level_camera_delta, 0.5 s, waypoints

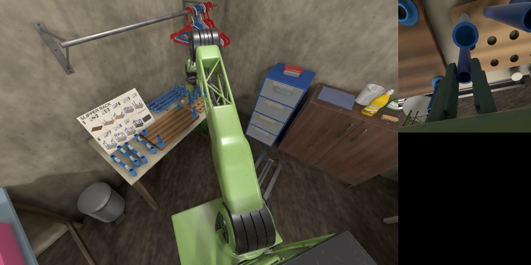R -54 762 1073, 0 100 1, 61 -1 79, 18. Base. Camera 890, 0 75 66, 100 0 0

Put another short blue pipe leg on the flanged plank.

R394498479499500500482 B500500500
